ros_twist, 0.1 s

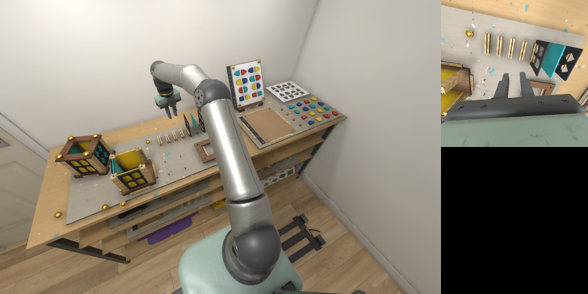R 710 42 195, -1 0 -100, 26 -97 0, 22. Base. Camera 2 116 727, 58 -29 -76, -44 -90 0

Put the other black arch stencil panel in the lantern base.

twist: {linear: {x: 0.074, y: -0.180, z: -0.059}, angular: {x: -0.01, y: -0.03, z: -0.67}}
gripper: {position: 0.022}
cmd_vel: {linear: {x: 0.000, y: 0.000}, angular: {z: 0.00}}
